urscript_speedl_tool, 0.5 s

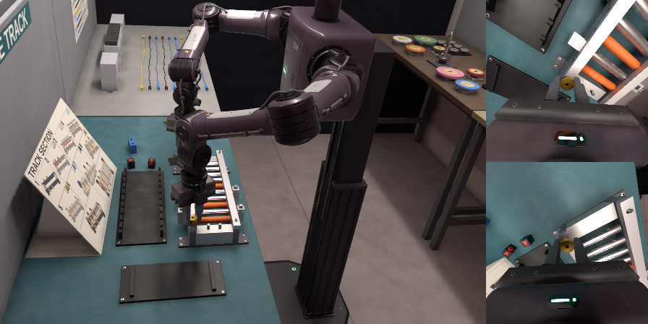R -132 810 1328, 0 100 0, 96 0 -27, 25. L -71 810 972, 0 100 0, 79 0 61, 25. Base. Camera 898, 4 53 84, 100 -8 0

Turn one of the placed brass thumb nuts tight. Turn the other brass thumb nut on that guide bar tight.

speedl(in_tool([-0.001, -0.001, 0.000, 0.00, 0.00, 1.83]), a=5) # right
rq_move(161) # right
speedl(in_tool([0.001, 0.000, 0.001, -0.01, -0.02, 1.85]), a=5) # left
rq_move(161) # left
set_base([0.000, 0.000, 0.000])
